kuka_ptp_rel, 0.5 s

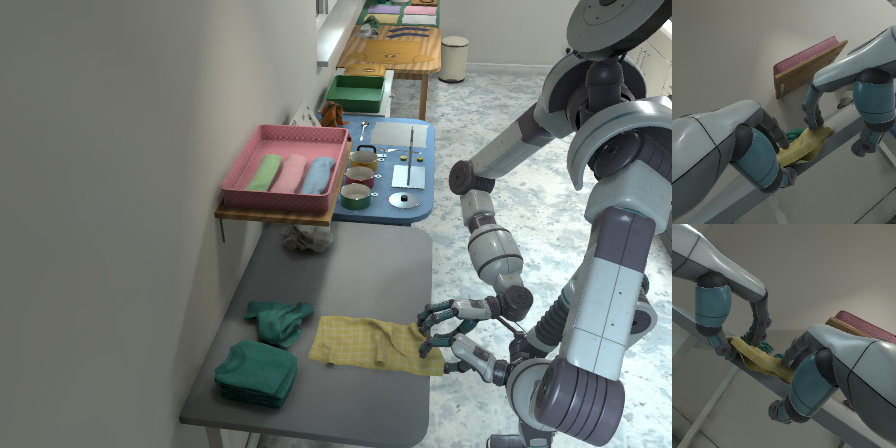R joints 50 25 -119 107 -65 -91 109, 375 98 744, 73 24 -64, 61 21 77, 69, tips 21 14 153, 30 103 155, 6 103 154. L joints 48 61 -117 115 97 78 -50, 375 205 758, 73 -23 -64, -61 20 -77, 35, tips 21 -29 153, 30 -84 154, 6 -86 154. Torso joints 537. Base. Camera 456 1285 1892, 13 -82 -56, -99 -15 -1

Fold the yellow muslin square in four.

R: GRIP(69.4)
L: PTP_REL {A1 -0.29, A2 -0.12, A3 -0.04, A4 -0.25, A5 -0.21, A6 0.22, A7 0.11}
L: GRIP(24.8)
L: SET_thumb({thumb_x -0.1, thumb_y -5.3, thumb_z -0.7})
L: SET_index({index_x 0.0, index_y 4.8, index_z -0.1})
L: SET_middle({middle_x 0.0, middle_y 2.6, middle_z -0.5})
